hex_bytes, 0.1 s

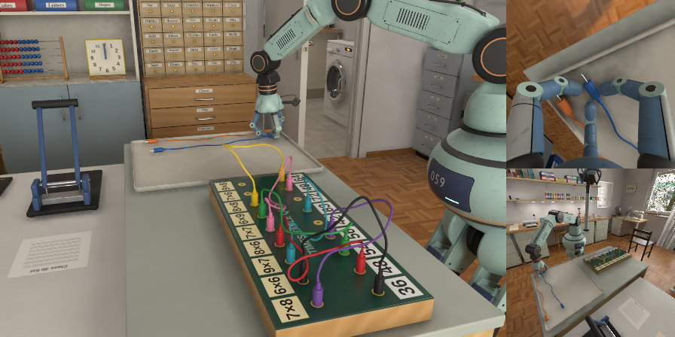R 61 426 1376, 9 100 4, -63 9 -78, 27, tips 0 -21 133, 19 10 133, -18 10 132. Base. Camera 436, 0 37 93, 100 0 0

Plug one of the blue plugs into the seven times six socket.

7FD803812800800800CF5800800800800800800800800800800800800
